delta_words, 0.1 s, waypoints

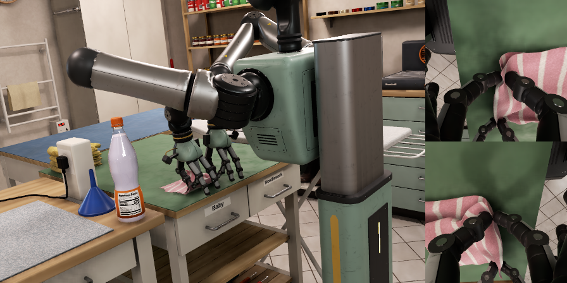R -32 456 1425, -9 99 -9, 74 0 -68, 0, tips 0 -14 146, 23 81 143, 0 3 148, -23 82 143. L -107 455 1336, 8 99 9, -73 0 69, 0, tips 0 19 144, 23 -79 145, 0 1 145, -23 -79 145. Base. Camera 1347, -2 24 97, 99 10 0

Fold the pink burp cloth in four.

R away 1 tipaway 1 cw 1 open 2t500496499i500511493m500508499r500512493 L left 1 near 1 ccw 1 close 1t500500500i500487492m500491499r500486492 B501500500
